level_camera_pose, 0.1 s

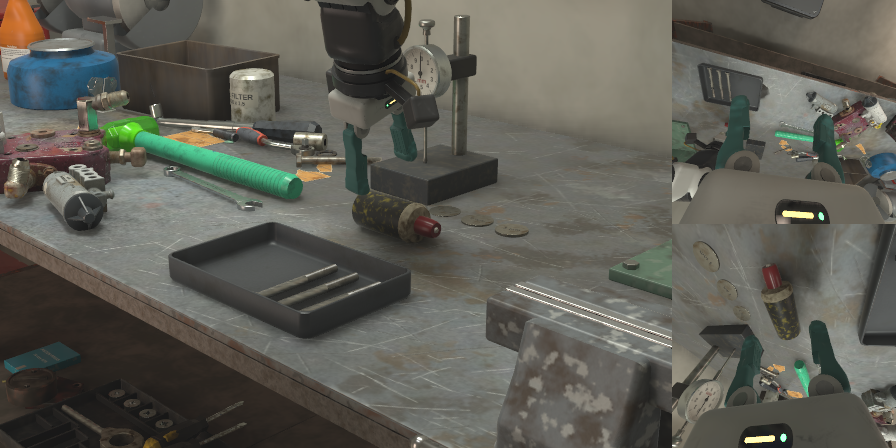R 39 293 1003, 11 95 30, -70 29 -66, 54. L -244 95 896, 0 100 0, -68 0 73, 72. Camera 373, -1 33 94, 100 2 0
R510573501511595530430529434054 L439524474500600500432500573072

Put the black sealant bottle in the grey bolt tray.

R510574501512595530431530435054
